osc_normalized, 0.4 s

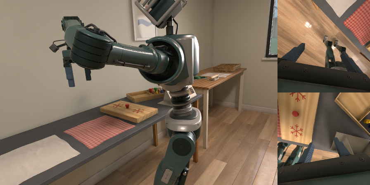R 318 -590 1111, 1 0 -100, -1 -100 0, 61. L 359 293 1222, 0 0 -100, 1 -100 0, 110. Base. Camera -61 913 1336, 27 -93 -25, -96 -26 -8

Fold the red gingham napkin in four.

[0.000, 0.000, 0.000, 0.000, 0.000, 0.000, -0.11, 0.000, 0.000, 0.000, 0.000, 0.000, 0.000, -1.00, 0.264, 0.355, -0.299]
